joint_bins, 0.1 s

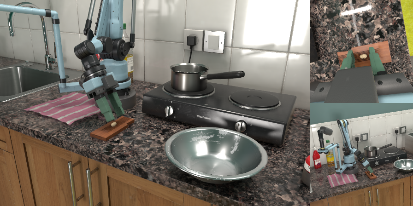R joints 41 -11 150 29 84 -79, 217 -54 51, 39 29 -87, 60 -80 0, 38. Camera 1002 -226 393, -87 34 -36, 36 93 0

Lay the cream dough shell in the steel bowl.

128 139 141 128 127 129 102
